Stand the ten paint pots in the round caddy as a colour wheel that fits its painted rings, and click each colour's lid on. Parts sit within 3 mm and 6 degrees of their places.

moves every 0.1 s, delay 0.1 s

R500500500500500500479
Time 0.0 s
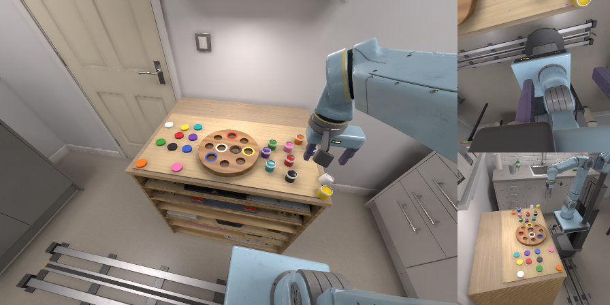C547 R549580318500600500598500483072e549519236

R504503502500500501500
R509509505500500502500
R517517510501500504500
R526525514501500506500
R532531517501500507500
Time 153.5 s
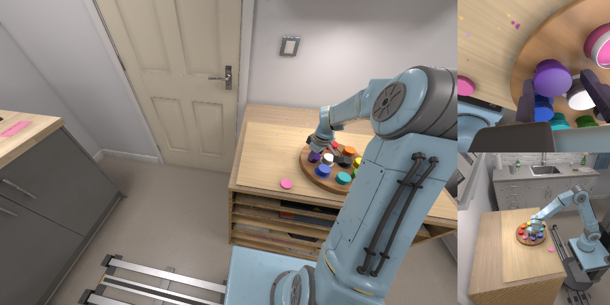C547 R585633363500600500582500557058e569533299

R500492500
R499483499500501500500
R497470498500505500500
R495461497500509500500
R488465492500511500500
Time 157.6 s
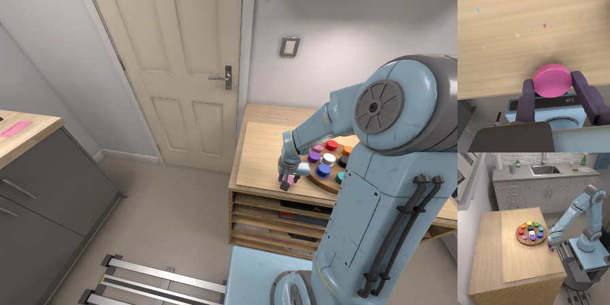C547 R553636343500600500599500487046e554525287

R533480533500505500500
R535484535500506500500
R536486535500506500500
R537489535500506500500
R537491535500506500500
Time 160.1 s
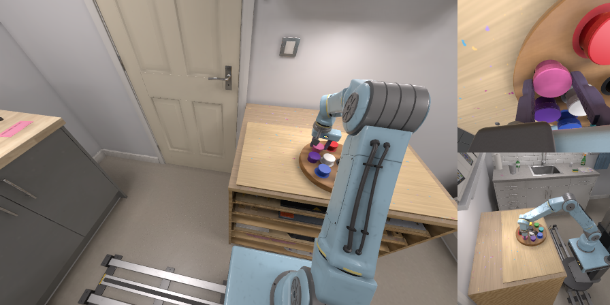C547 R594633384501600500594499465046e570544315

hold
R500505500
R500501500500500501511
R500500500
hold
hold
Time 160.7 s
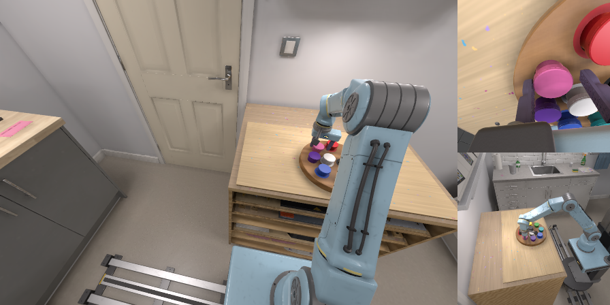C547 R594633383500600500594500465057e570544315

R500498500
R499491500
R499483499
R501478491
R503476480500500500515
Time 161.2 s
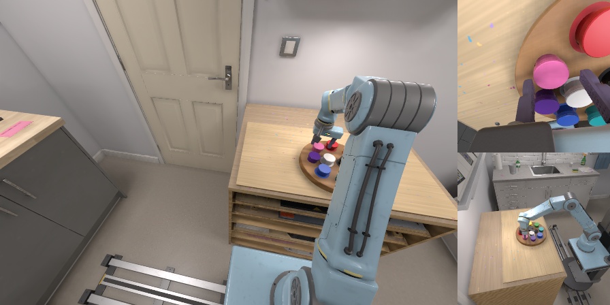C547 R594626380500600500594500465057e570541311

R506472467
R507471458
R509472453
R508474452
R509475451
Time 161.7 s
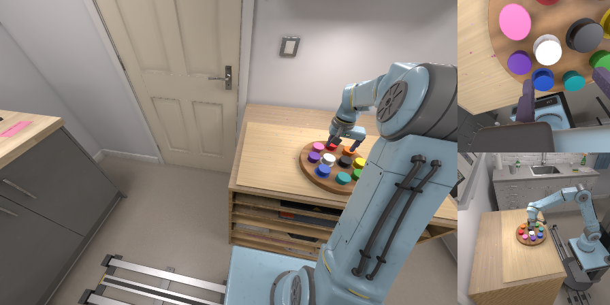C547 R598612360501600501594500465072e567528291

R508477451499500501500
R508481455
R507486462
R504492473
R502498484
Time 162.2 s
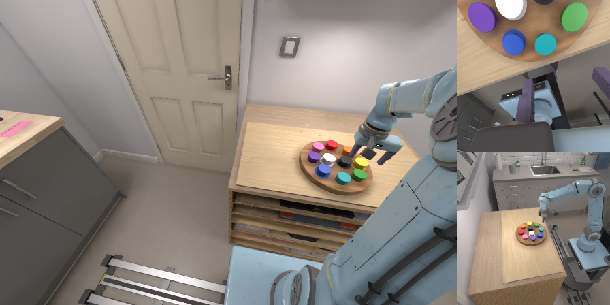C547 R602603338500600500594500465072e563522273

R501501493
R501501498500500500500
hold
hold
hold
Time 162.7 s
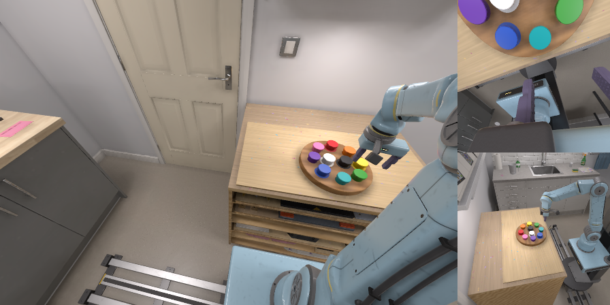C547 R602603336500600500594500465072e563521272

hold
hold
hold
hold
hold
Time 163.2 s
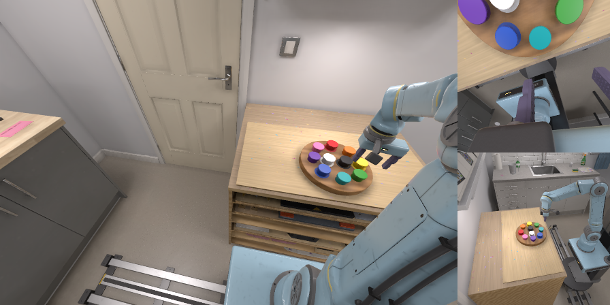C547 R602603336500600500594500465072e563521272

done
